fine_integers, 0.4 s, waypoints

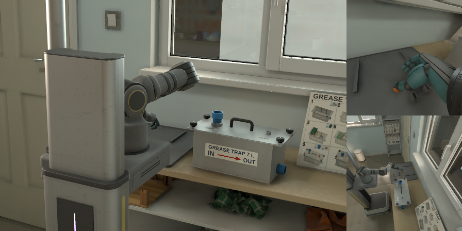R 554 190 80, 49 43 -76, 66 -75 0, 40, tips 13 13 104, 17 66 105, 4 65 105. Base. Camera -1167 -706 692, 88 39 -28, 42 -91 3
55415,19033,8040,-25649,-9711,-9416,3968,1265,1316,10438,1749,6550,10526,353,6537,10506,0,0,0

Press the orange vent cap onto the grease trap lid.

56121,19910,2202,-25652,-9712,-9411,3991,1277,1295,10439,1746,6555,10524,355,6511,10521,0,-1,0
